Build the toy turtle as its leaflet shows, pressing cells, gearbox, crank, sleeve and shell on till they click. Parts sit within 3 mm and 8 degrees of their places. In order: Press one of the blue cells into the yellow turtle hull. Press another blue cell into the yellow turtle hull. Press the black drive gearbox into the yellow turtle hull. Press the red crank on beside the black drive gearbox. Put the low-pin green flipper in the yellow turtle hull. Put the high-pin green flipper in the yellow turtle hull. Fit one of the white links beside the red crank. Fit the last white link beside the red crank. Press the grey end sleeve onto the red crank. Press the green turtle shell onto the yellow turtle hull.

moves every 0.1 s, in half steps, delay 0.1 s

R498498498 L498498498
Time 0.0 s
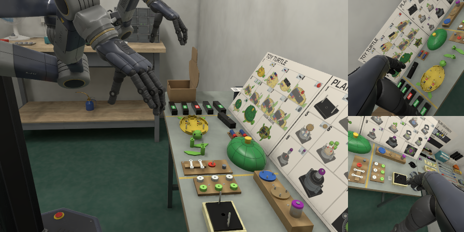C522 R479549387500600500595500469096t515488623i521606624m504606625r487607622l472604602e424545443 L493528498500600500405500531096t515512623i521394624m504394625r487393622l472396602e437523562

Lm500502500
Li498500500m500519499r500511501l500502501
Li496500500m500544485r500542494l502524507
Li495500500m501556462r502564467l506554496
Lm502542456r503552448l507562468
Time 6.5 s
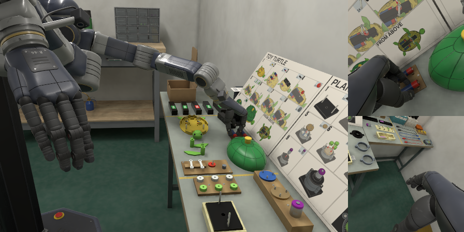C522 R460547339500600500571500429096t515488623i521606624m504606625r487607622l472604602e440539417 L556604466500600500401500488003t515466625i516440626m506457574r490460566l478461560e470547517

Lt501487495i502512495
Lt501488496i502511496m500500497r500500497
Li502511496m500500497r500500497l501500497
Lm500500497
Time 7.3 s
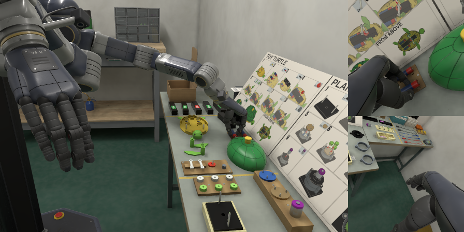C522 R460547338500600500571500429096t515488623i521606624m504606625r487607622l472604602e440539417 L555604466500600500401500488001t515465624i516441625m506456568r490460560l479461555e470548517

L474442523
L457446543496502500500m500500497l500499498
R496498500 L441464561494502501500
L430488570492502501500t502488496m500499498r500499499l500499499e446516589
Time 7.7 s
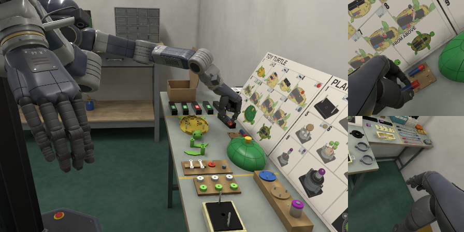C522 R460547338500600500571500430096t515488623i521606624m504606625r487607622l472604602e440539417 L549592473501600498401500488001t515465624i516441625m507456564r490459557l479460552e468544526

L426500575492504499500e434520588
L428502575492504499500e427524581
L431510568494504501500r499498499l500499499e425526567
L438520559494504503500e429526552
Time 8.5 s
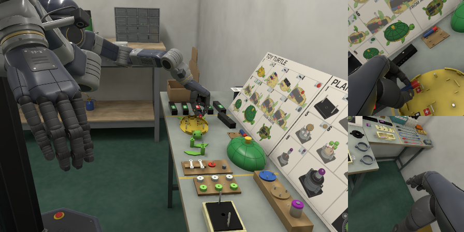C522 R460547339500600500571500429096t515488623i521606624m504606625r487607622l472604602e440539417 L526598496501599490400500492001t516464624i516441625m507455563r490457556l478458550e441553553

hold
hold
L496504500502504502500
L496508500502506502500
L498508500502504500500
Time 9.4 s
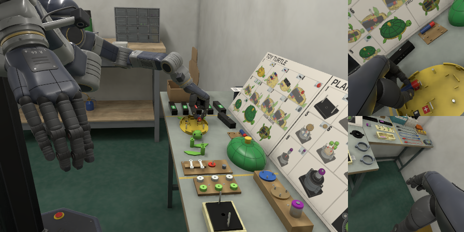C522 R460547339500600500571500429096t515488623i521606624m504606625r487607622l472604602e440539417 L526601496500600491400500495001t516464624i516441625m507455563r490457556l478458550e441555553

L498506498510500499500
L498508496512500501500
L498510496510500501500
L498512498
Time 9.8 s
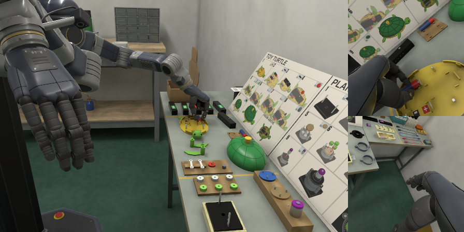C522 R460547339500600500571500429096t515488623i521606624m504606625r487607622l472604602e440539417 L526602497500600496400500495001t516464624i516441625m507455563r490457556l478458550e442554552

L498512498
hold
L498504498t501492498i501509498
Lt500497499i500503499
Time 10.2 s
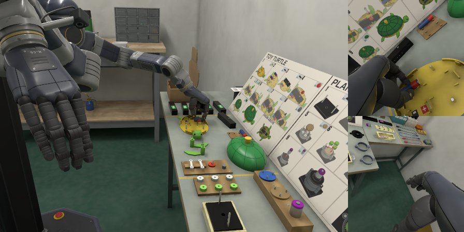C522 R460547339500600500571500429096t515488623i521606624m504606625r487607622l472604602e440539417 L526604496500600500400500495002t516465624i516441625m507455563r490457556l478458550e443555551

Lt500501500i500499500
Lt500502500i500498500
Li500498500
hold
L498498498
L498492500
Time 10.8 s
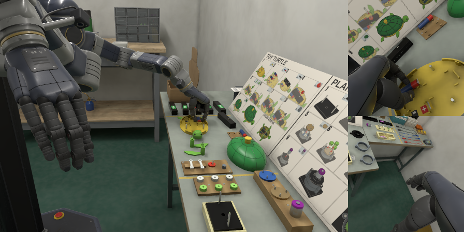C522 R460547339500600500571500429096t515488623i521606624m504606625r487607622l472604602e440539417 L526604496500600500400500495005t515467624i516439625m507455563r490457556l478458550e443555551

L500484500t500497500i500498500m500501511r500503510l501503509
L500480500t500496500
L498482498e508486501
L498488498t499496500i499499500
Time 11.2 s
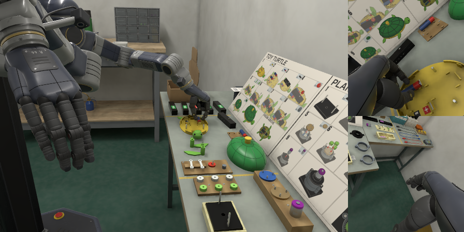C522 R460547339500600500571500429096t515488623i521606624m504606625r487607622l472604602e440539417 L526602497500600500400500495003t515465624i516437625m507457571r490460563l479461557e443554551

Li499499500
L498504498t500497500
L498510498t500497500
L498514498t500497500i500499500
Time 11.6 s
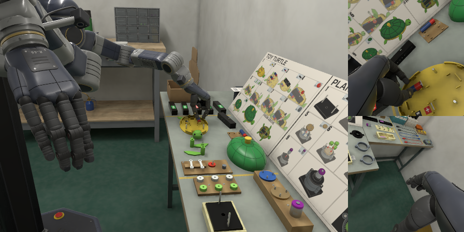C522 R460547339500600500571500429096t515488623i521606624m504606625r487607622l472604602e440539417 L527600496500600500400500495000t515461624i515436625m507456574r490460566l479461559e444553551

L498512500t500497500
L498510500t501500500i500502500
Lt501496498i501507498m500500499r500500499l500500499
L498496500m500500497r500500497l500500498
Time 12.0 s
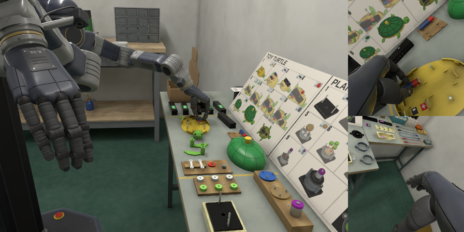C522 R460547339500600500571500429096t515488623i521606624m504606625r487607622l472604602e440539417 L526603496500600500400500495000t515459624i515435625m507456574r490460566l479461559e443554551

L498490500t501492497i501507498l501500497
L498484498t501493498m500500497r500500497
L498484498i500504500m500500497r500499497l501499498
L498490498t500498500i500502500m500500497l500499498
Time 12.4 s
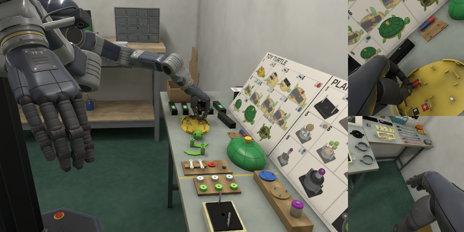C522 R460547339500600500571500429096t515488623i521606624m504606625r487607622l472604602e440540417 L526602497500600500400500495000t515456623i516440624m507456571r490460563l479461557e444553551

Lt500498499i500503499m500500497r500499498
Lt500503502i500499501m499500505r500500505l500501504
Li500500502
hold
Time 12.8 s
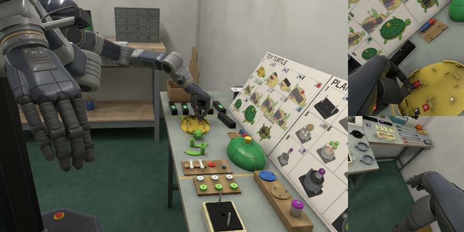C522 R460547339500600500571500429096t515488623i521606624m504606625r487607622l472604602e440539417 L526601496500600500400500495000t515454622i516442624m507456568r490459561l479460555e444553551

Li500504500m500500502
Li501507500
L498492498t500509500i500498500
L502472496t500514500i499491499
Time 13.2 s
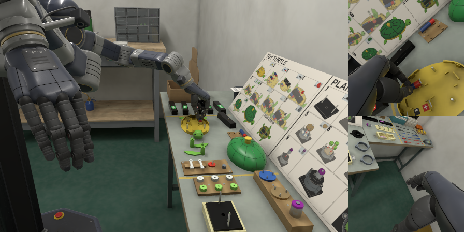C522 R460547339500600500571500429096t515488623i521606624m504606625r487607622l472604602e440539417 L526601496500600500400500495000t515457624i516444626m506456574r490459566l479461559e444553551

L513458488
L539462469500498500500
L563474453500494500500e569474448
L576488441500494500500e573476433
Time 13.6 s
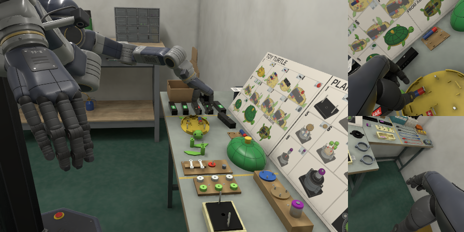C522 R460547339500600500571500429096t515488623i521606624m504606625r487607622l472604602e440539417 L531594494500600500400500494010t515470624i515436625m506456574r490459566l479461559e449550549

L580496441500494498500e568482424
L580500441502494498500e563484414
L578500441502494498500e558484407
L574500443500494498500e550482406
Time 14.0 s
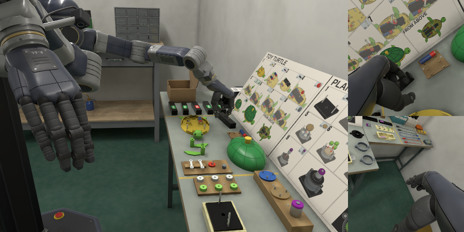C522 R460547338500600500571500429096t515488623i521606624m504606625r487607622l472604602e440539417 L546593483499600500401499490011t515471624i515435625m506456574r490459566l479461559e464545533

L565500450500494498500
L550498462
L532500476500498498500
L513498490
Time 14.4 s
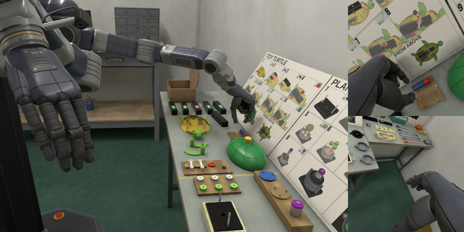C522 R460547338500600500571500429096t515488623i521606624m504606625r487607622l472604602e440540417 L563593470499600500401499486011t515471624i515435625m506456574r490459566l479461559e473541514

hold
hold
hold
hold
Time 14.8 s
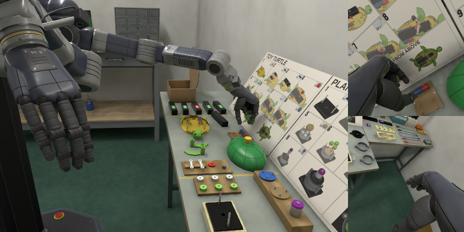C522 R460547339500600500571500429096t515488623i521606624m504606625r487607622l472604602e440539417 L565593469500600500401500485011t515471624i515435625m506456574r490459566l479461559e474541512

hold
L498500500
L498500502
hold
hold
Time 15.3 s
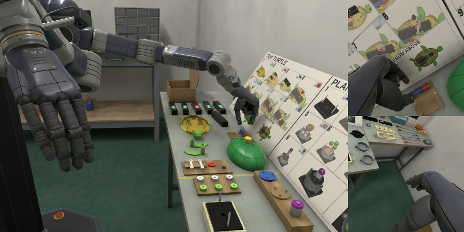C522 R460547339500600500571500429096t515488623i521606624m504606625r487607622l472604602e440539417 L565594469500600500401500485011t515471624i515435625m506456574r490459566l479461559e474541512

hold
L495512494
L495526491500502500500
L497534490500504500500
L497536492
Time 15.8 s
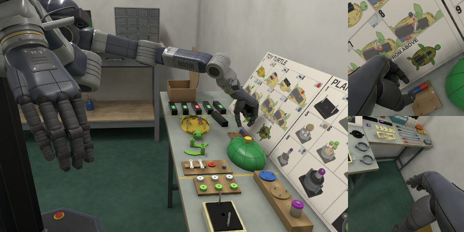C522 R460547339500600500571500429096t515488623i521606624m504606625r487607622l472604602e440539417 L565597469500600500401500486011t515471624i515435625m506456574r490459566l479461559e473543511

L497530494
L496520498
L496508500
hold
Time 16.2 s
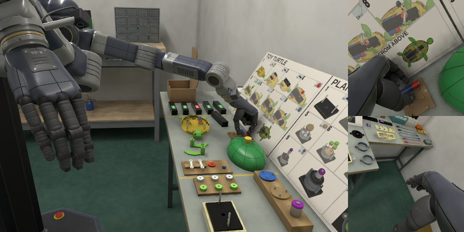C522 R460547338500600500571500429096t515488623i521606624m504606625r487607622l472604602e440539417 L565603467500600500401500487011t515471624i515435625m506456574r490459566l479461559e473546509

hold
L498498500t500495500i500503500
Lt499494500i500504500
hold
Lt500495500i501504500
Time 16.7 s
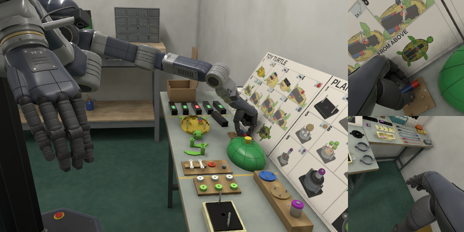C522 R460547338500600500571500429096t515488623i521606624m504606625r487607622l472604602e440539417 L565604468500600500401500487008t515469625i515436625m506456574r490459566l479461559e473546509

Lt500495500i500504500
Lt500499500i500501500
Lt500495498i500504498m500500499
Lt501491497i501509497m500500497r500500497l500500498
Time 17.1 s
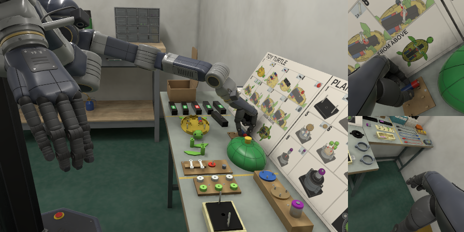C522 R460547338500600500571500429096t515488623i521606624m504606625r487607622l472604602e440539417 L565604468500600500401500487002t515465625i515439626m506456574r490459566l479461559e473546509

Lt502487495i502511496l501500497
Lm500500497r500500497
Lt501488496i502511496m500500497r500500497l501499497
Lm500500497
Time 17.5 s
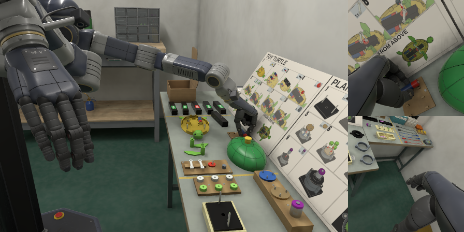C522 R460547339500600500571500429096t515488623i521606624m504606625r487607622l472604602e440539417 L565604468500600500401500487001t515464624i516440625m506456571r490460563l479461557e473546509

Lt501489497m500500497r500500497l500500498
L496494500m500500497r500500497l500500498
L494474501
L489452505m500500497r500499497l500499498e502478518
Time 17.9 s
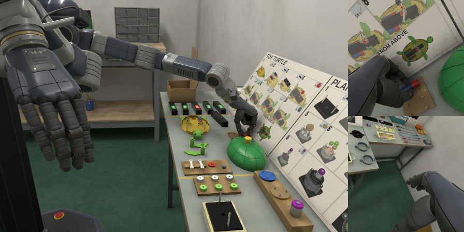C522 R460547338500600500571500429096t515488623i521606624m504606625r487607622l472604602e440539417 L565604468500600500401500487001t515464624i516440625m506456568r490460560l479461554e473546509

L466442518500502500500e494480549
L438450535498504500500m500500497l500499498e477494583
L419470549496504500500e461512597
L408490555494506501500m500499498r500499499l500499499e447522599
